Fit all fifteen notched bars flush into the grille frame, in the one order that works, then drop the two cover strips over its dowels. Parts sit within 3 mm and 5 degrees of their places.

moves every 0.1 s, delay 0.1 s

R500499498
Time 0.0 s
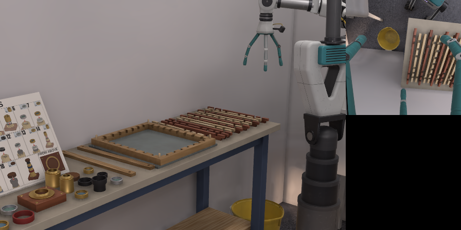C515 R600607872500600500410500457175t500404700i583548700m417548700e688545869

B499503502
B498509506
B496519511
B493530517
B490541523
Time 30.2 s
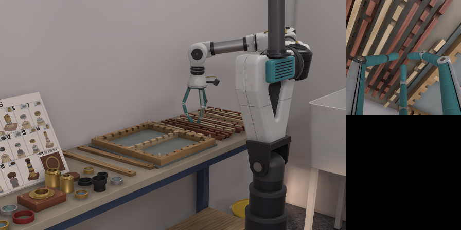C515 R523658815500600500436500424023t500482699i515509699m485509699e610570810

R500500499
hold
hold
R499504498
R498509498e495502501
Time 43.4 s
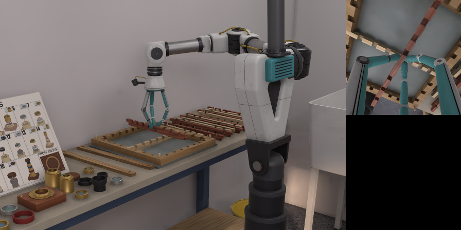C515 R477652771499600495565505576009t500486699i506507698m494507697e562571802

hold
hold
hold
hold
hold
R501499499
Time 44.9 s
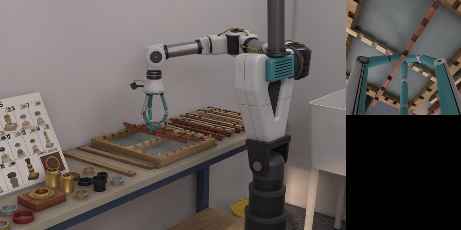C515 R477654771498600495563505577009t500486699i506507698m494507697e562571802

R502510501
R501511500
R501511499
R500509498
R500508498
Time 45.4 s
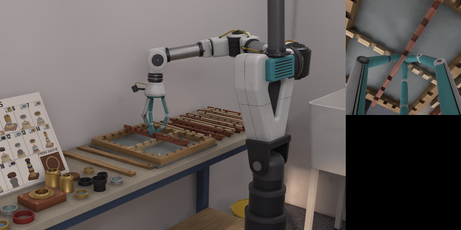C515 R478658771497600494564507577009t500486699i506507698m494507697e564574803

R500507499
R500505499
R500503499
hold
hold
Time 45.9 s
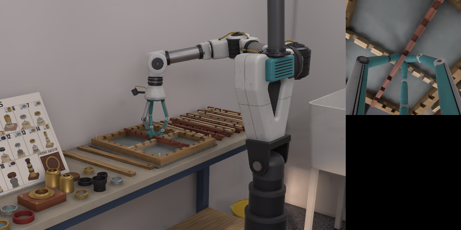C515 R477660771497600494564507577009t500486699i506507698m494507697e563575803

hold
Rt500506498i498495499m502497499
Rt500502500i499498500m501499500
Rt500499500i501500500m499500500
Rt500499500i501501500m499500500
Rt500498500i502501500m498501500
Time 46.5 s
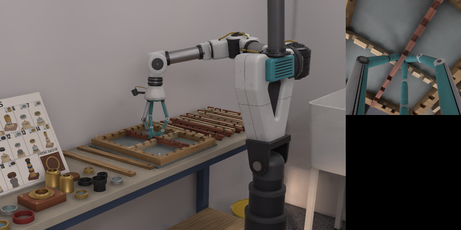C515 R477661771497600494564507577011t500484700i507507698m493507697e563575803

Rt500498500i503501500m497501500
hold
Ri504501501m496501501
hold
Ri503501500
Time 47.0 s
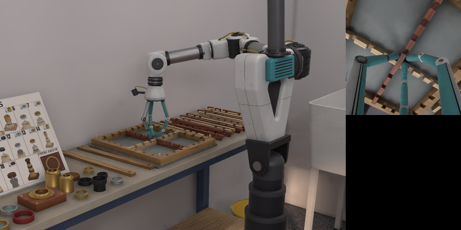C515 R477660771497600494564507577017t500482700i512509699m490508698e563575803

Rm497501501
R501497498m496501501
R501493498
R501487498m495501501
R500483499m496501501
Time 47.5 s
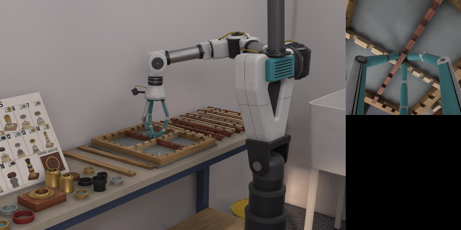C515 R478659771497600494564507577021t500482700i513510698m487509698e564574803

R500485499i501500500m499500500
Ri502500501m500500501
Rm499500501
hold
hold
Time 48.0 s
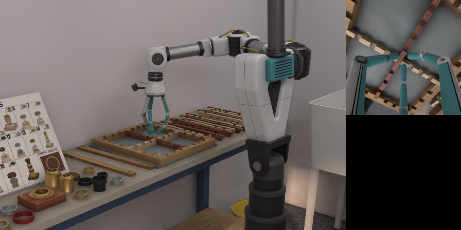C515 R478656771497600494564507577023t500482700i515510699m485509700e564573803

R504491503501500499500
R510484509502500499500
R522483522504500498500
R534487534504500498500
R545494546504500498500i501499500
R553497555504500498500e557496515
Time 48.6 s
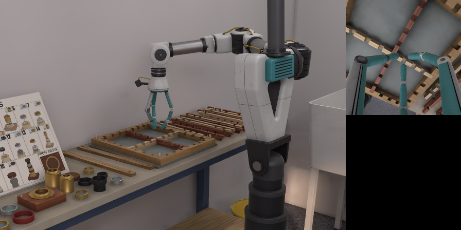C515 R486651781499600497564503577023t500482700i515509699m485509700e573570806

R557498560e561496513
R559498563
R560499563
R560499564
R561499563
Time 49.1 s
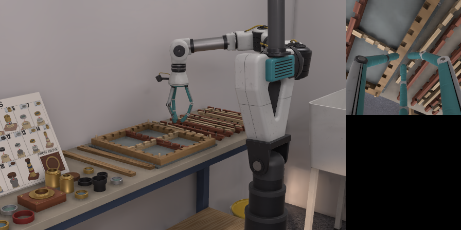C515 R509651805499600500564501577023t500482700i516509699m485509700e598569810

R560498563
R560498563
R560498563501501499500e548503494
R560499563e543503493
R560499564e539503492
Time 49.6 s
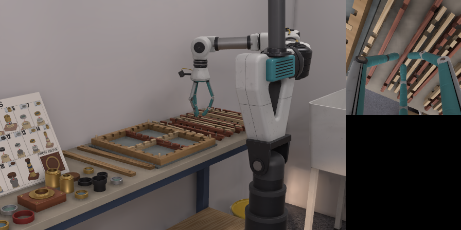C515 R532651831500600500564500577023t500482700i516509699m485509700e618571809

R560498564e534504492
R561499564e527502493
R561499563
R560500562
R556505558
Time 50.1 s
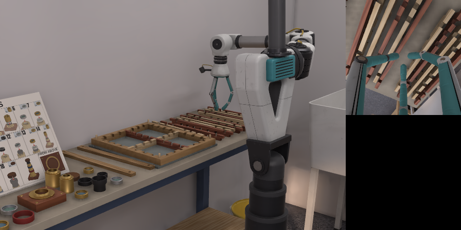C515 R555651856500600500564500576023t500482700i516509699m485509700e630572806

R550512552
R539517540
R527519527
R515514515
hold
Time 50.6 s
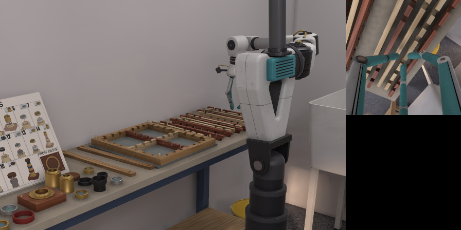C515 R570657871500600500564500576023t500482700i516509699m485509700e631575806

hold
hold
hold
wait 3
R499497497
hold
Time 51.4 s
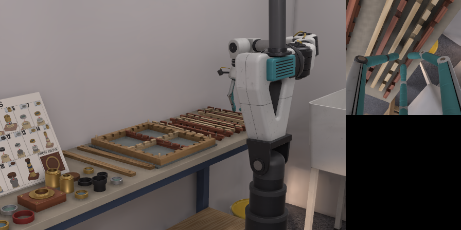C515 R571658873500600500564500576023t500482700i516509699m485509700e631575806

hold
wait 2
R500504499
R500509499
R500513499
R500513499
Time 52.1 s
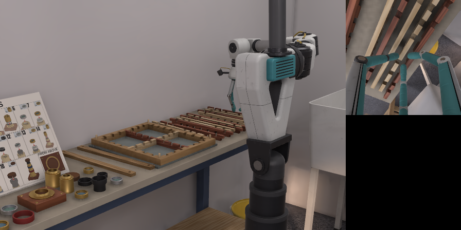C515 R571660873500600500564500576023t500482700i516509699m485509700e630575806

R501511498
R501508498
R501505498
R500503498
hold
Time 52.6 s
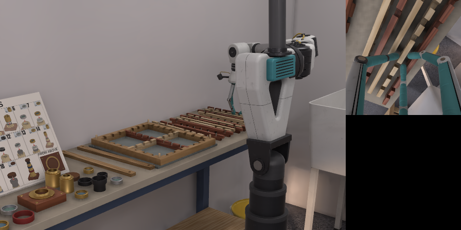C515 R571664873500600500564500576023t500482700i516509699m485509700e630577806

hold
hold
Rt500506500i496498500m504497500
hold
Rt500506500i496498500m505497500
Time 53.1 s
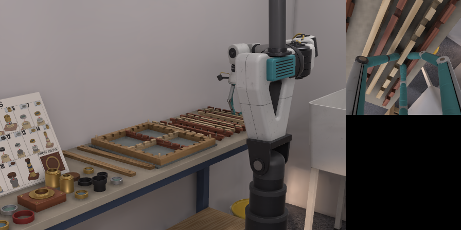C515 R571664873500600500564500576018t500486700i514508700m487508700e630577806

Rt500503499i498498499m503498499
Rt500507497i493495497m508495497
Rt500511495i488492495m512491494
R501497498t500513495i488492495m512491494
R501494498i493492496m507491496
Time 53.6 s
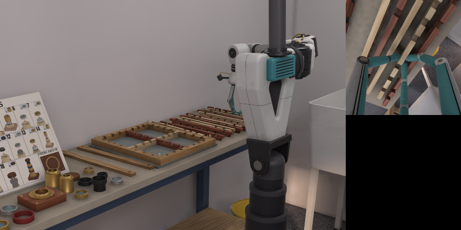C515 R571664873500600500564500576008t500487699i506507697m494507697e630577806

R501488498t500512496i497492498m504491498
R500481498i498491498m503490498
R500475498
R499470499
R500469499i498491498m502489498
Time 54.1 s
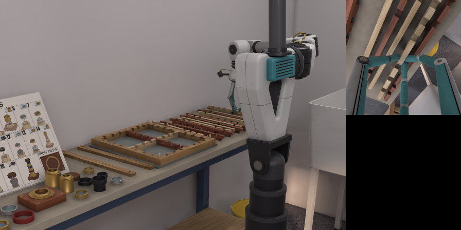C515 R571658873500600500564500576008t500487699i507506697m494506698e631575806

R500472498
R500478498i499491499m501489498
R500486498
Ri500491499m500489498
hold
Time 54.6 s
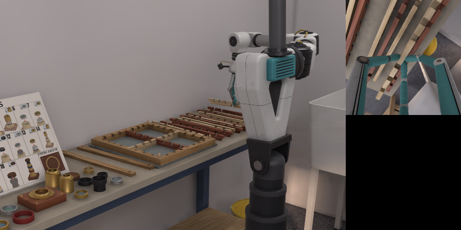C515 R571651873500600500564500576008t500486699i507506698m494505698e631573806

Ri493494496m508494496
hold
hold
R495492493499502501500
R489487487498505503500t500512496i494492497m506492497
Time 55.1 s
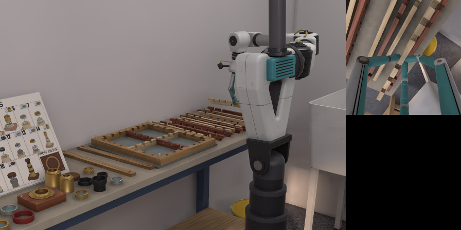C515 R570650872500600500565500576008t500487699i506507697m495507697e631573806

R477485474498511504500e503495499
R466487462498516504500
R454492449498522504500
R445494440498525504500m505491497
R440497434499528503500
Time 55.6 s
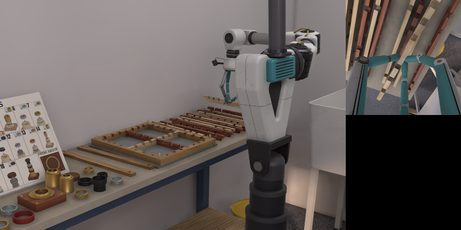C515 R554647856494600499581506558008t500486699i506506697m495506697e632572805

R437498431499529502500
R436498430499529501500
R435498431499529501500e469494508
R436498431499529500500
R437498431500530500500
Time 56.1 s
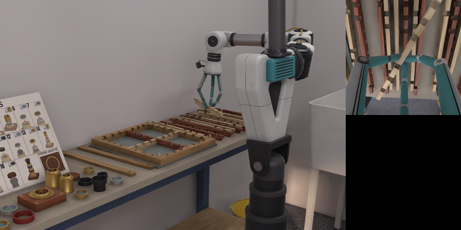C515 R530646830493600501597506523008t500486699i506506697m495506697e623570808

R437499431500530500500
R436499432500530501500e444493506
R436499432499529501500
R436498431499529501500
R436498431499529501500
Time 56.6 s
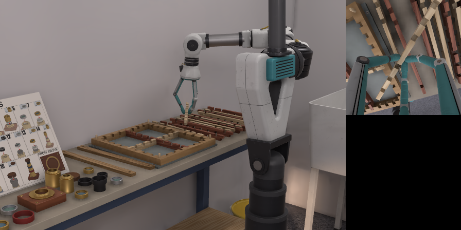C515 R507646807494600503599507488008t500486699i506506697m495506697e600567810

R436498431500530500500
R436498431500530500500i495491497m505490497e422494486
R437499432500529500500e423493481
R441505437500527501500
R448512443500524501500
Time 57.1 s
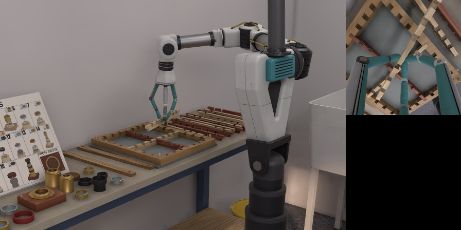C515 R482647781495600505587506451007t500486699i506506697m495506697e569564805

R460518456500519501500
R472519468500513501500
R484514482500508501500
hold
hold
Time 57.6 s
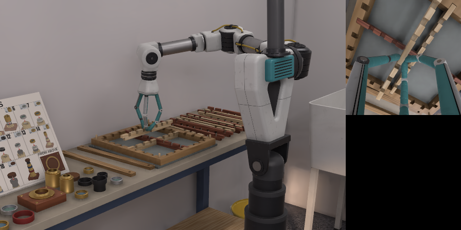C515 R471653769496600506576507436007t500486699i506506697m495506697e555567799

hold
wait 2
Ri496492497m504490497
R501499499
R501500499
Ri494494497m507493497
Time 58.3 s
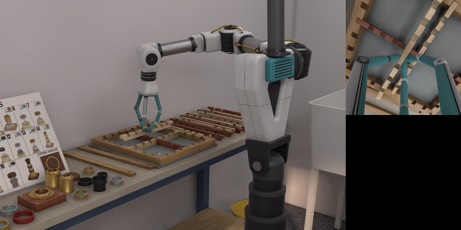C515 R471653769496600506576507436007t500486699i506506697m495506697e555567799

hold
hold
hold
R501503498
R501507498501501501500
R501511498
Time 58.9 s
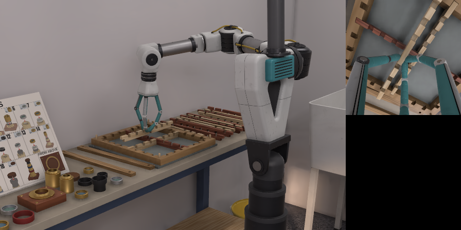C515 R471654769495600506576507436008t500486699i506507697m495507697e555568799

R500512498
R500511499
R500510499
R500508499
R500506499
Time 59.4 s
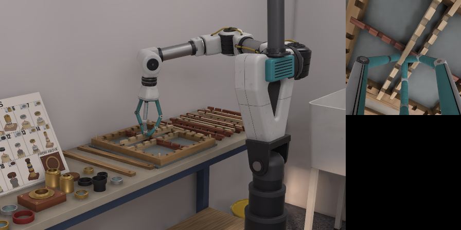C515 R471659769495600506576508435008t500486699i506507697m495507697e555570799

R500504498
R500503498
hold
hold
hold
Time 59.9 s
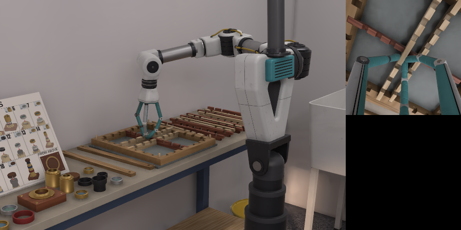C515 R471661769495600506576508435007t500486699i506506697m495507697e555571799

R500499499
Ri494493497m506492497
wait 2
R500497499
R500495499
R500492498
R500490498
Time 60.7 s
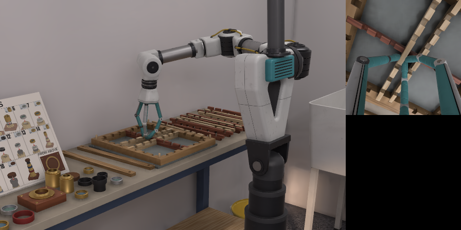C515 R471660769495600506576508435007t500486699i506506697m495507697e555571799

R500486498
R500482499
R500482499
R500486499i494492497m505491496
R500491499
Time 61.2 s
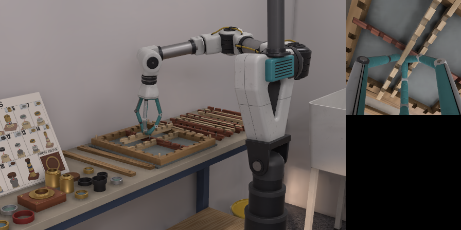C515 R471655769495600506576508435007t500486699i506506697m495506697e555568799

hold
hold
hold
hold
R500503498502500500500
R500507497504500500500
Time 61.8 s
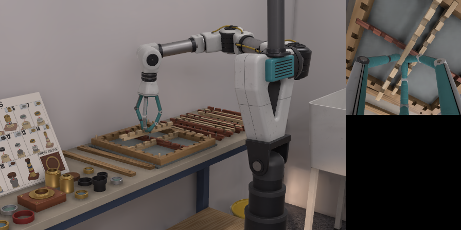C515 R471654769495600506576508435007t500486699i505506697m495506697e555568799

R500511497
R500512497i494493497m506493497
R501512498
R501510499
R500508499
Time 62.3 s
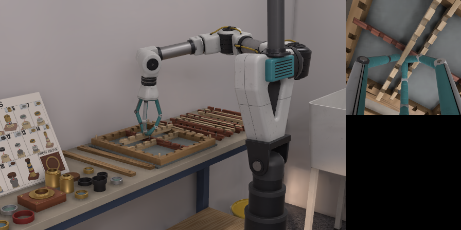C515 R471658769495599510576510435007t500486699i505506697m495507697e554569798

R500506499
R500505498
hold
hold
R500500499
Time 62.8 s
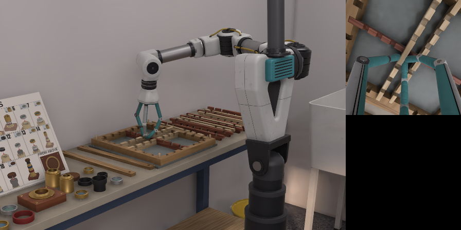C515 R471661769495599510576510435007t500486699i505506697m495507697e554571798

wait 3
Rt500509497i496495498m505494498
Rt500503499i498498499m502498499
Rt500499500i501500500m499500500
Rt500499500i501500500m499500500
Rt500498500i502501500m498501500
